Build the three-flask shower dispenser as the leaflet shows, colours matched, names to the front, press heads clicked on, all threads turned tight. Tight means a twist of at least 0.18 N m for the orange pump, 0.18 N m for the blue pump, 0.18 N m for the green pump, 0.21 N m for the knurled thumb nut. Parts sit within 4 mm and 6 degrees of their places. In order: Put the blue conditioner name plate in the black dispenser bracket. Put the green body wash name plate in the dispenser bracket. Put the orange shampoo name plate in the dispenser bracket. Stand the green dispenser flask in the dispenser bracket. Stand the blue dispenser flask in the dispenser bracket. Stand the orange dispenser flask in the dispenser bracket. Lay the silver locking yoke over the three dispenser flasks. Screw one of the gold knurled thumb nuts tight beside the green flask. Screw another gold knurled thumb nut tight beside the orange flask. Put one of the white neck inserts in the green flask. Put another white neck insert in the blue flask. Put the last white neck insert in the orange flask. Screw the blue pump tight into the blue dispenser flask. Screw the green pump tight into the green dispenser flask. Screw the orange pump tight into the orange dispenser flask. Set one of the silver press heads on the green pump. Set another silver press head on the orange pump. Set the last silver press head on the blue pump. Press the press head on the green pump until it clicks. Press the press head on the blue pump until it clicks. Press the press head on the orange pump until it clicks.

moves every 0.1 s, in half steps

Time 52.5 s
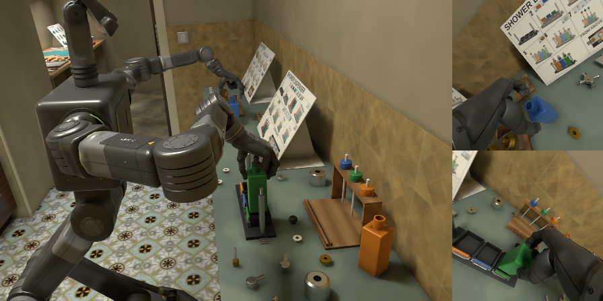C526 R514622463500600500600500507045t515515624i523575625m506574625r489543556l478542550e480571381 L499625653500600500400500495071t515496625i523410626m506410625r490460566l479461560e405581622

hold
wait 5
R503506497498498499500
R504516498496496499500
R504526498
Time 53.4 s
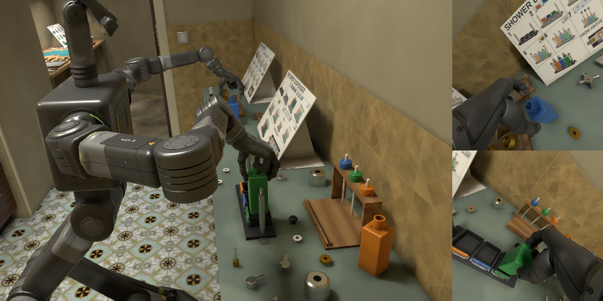C526 R515623462500600499600500508045t515515624i523575625m506574625r489543556l478542550e480571382 L499625653500600500400500495071t515496625i523410626m506410625r490460566l479461560e405581622

R501530498500498500500
R500532497
R498530496
R498522499
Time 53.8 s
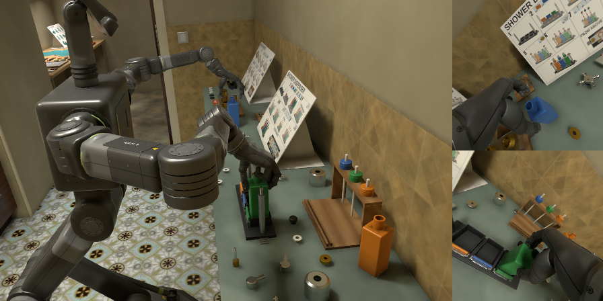C526 R515631462500600498600500509045t515515624i523575625m506574625r489543556l478542550e481575382 L499625653500600500400500495071t515496625i523410626m506410625r490460566l479461560e405581622

R498512499
hold
hold
Rt500517497i500492499m500491498
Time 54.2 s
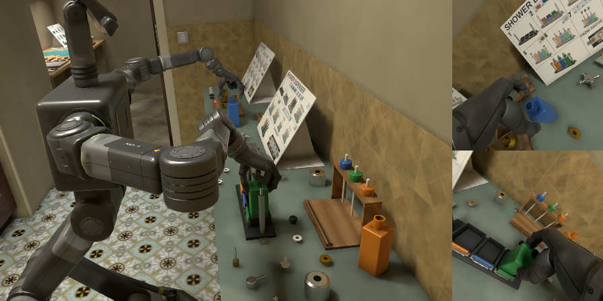C526 R515633463500600498600500509045t515515624i523575625m506574625r489543556l478542550e481576382 L499625653500600500400500495071t515496625i523410626m506410625r490460566l479461560e405581622

Rt500506500i500497500m500497500
Rt500499500i500501500m500501500
Rt500499500m500501500
Rt500499500i500502500m500502500
Rt500498500i500502500m500502500
Rt500495500i500506500m500507500r500499501l500499501
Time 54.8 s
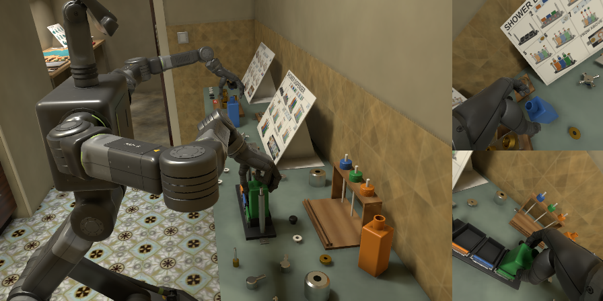C526 R515633462500600498600500509050t515512625i524577625m507577626r489543556l478542550e481576382 L499625653500600500400500495071t515496625i523410626m506410625r490460566l479461560e405581622

Rt500494500i500507500m500509500r500499502l501497503
Rt500497500i500506500r500498506l500499504
Rm500503500r500499504l501498504
Rr501497504l501500505
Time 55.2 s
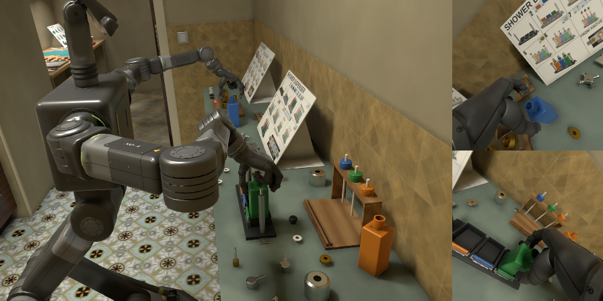C526 R515633462500600498600500509062t515508625i524584625m507585626r490541560l478540554e481576382 L499625653500600500400500495071t515496625i523410626m506410625r490460566l479461560e405581622

Ri500501500r500499505
Rl501500504
Rl500500502
hold
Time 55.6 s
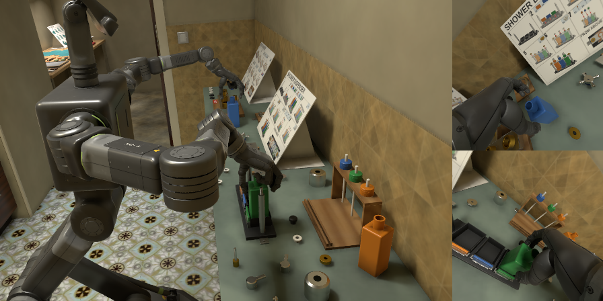C526 R515633462500600498600500509062t515508625i524585625m507585626r490540565l479539559e481576382 L499625653500600500400500495071t515496625i523410626m506410625r490460566l479461560e405581622

Rr500500501 L501502498t500499499i500501499m500503500
R500488497 L504526501500492500500t500494499i500507499m500508500
R500476497 L507550504500484500500t500490500i500511500m500512500
R500464500 L505548504500488500500t500488500i500513500m500512500
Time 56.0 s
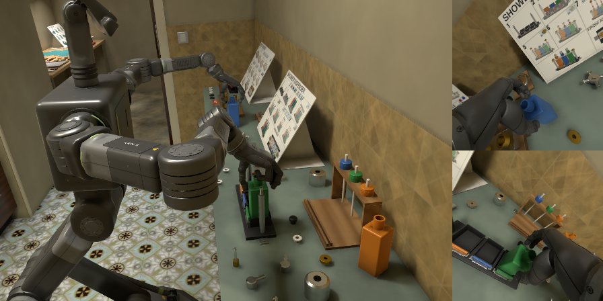C526 R515629462500600498600500509062t515508625i524585625m507585626r490540566l478539559e481575382 L500633654500600500401500488056t515489624i523418625m506419625r490460566l479461560e405582622

R500458500 L500530500t500498500i500503500m500503500
R500456497 L498512499t500494500i500502500m500501500r500500499l500500499
R498462496 L498502496t501487499i500505500m500504499r500500497l501500497
R498468499 Lt501478497i499510499m500510498
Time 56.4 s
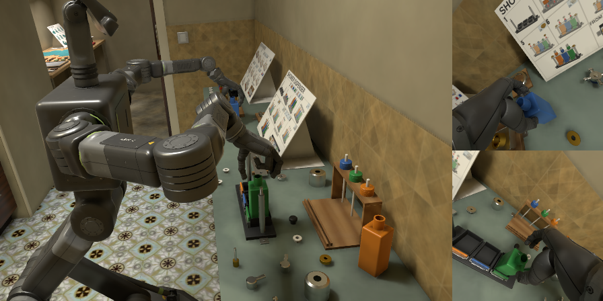C526 R515621462500600498600500509062t515508625i524585625m507585626r490540566l478539559e480571381 L500636654500600500401500487046t515483625i523422625m506422625r490460565l479461558e405583622

R498478499 Lt501480496i499511498m500510497r500500497
R500488497 Lt501479495i499513498m500512497r500500497l501500497
hold
R500498497 Lr500500497
Lr500500497l500500498
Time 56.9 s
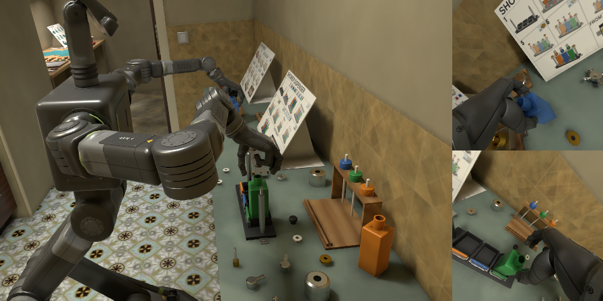C526 R515619462500600498600500509062t515508625i524585625m507585626r490540566l478539559e480569381 L500636654500600500401500487045t515483624i523423625m507423625r490460561l479461555e405583622

hold
Lt502478496r500499497l500499498
hold
hold
R504482495500502500500t500495500i500505500m500505500 L500478497r500499499l500499499
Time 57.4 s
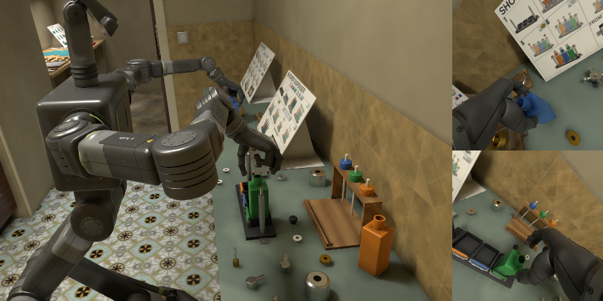C526 R515619462500600498600500509062t515508625i524585625m507585626r490540566l478539559e480569381 L500636654500600500401500487045t515483624i523424625m507424625r490460558l479460553e405583622

R513464487500506500500 L501460493
R530460473500514500500 L502446476
R548468460500524500500 L501440454r499499499l500499499
R567478446500532500500 L504440429
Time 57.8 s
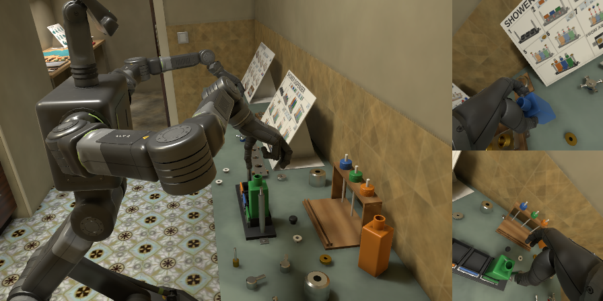C526 R520612459500600498600500502071t515504625i524590625m507590626r490540566l478539559e479566381 L501627651500600500401500487045t515483624i523424625m507424625r490459557l478459552e403580622

R576490438501536498500 L505450411
R581502435501538498500 L507458403r500498499
R581508435501538498500 L508464401
R583508436500538500500 L508468398499502502500
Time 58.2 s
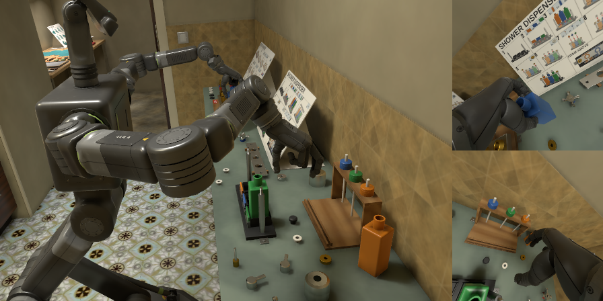C526 R539611444500600499596500472072t515503625i524590625m507590626r490540566l478539559e479567380 L502617630500600500401500487045t515483624i523424625m507424625r490457556l478458551e401577622

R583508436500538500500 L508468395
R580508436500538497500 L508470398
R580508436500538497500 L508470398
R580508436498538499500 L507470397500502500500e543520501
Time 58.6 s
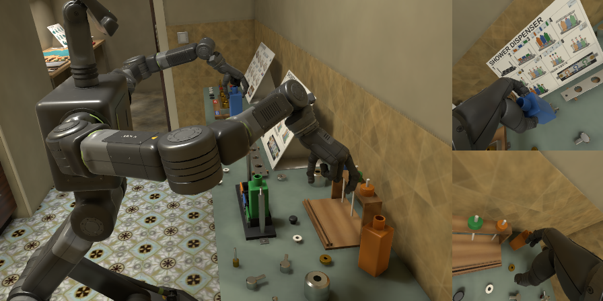C526 R555613432499600500586500448072t515503625i524590625m507590626r490540566l478539559e482569385 L504611610500600500401500488045t515483624i523424625m507424625r490457556l478458551e405581622

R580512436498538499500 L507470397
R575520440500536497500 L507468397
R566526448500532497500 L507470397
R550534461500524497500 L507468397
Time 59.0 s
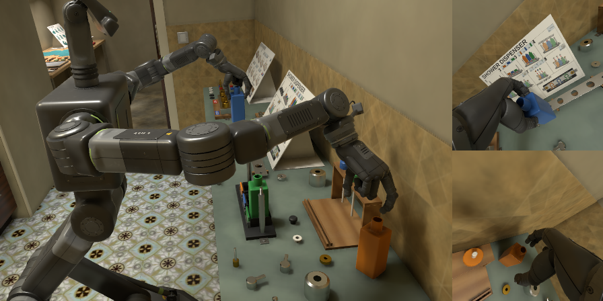C526 R573618418499600500566501425072t515503625i524590625m507590626r490540566l478539559e488571396 L505604585500600500401500488045t515483624i523424625m507424625r490457556l478458551e419586620

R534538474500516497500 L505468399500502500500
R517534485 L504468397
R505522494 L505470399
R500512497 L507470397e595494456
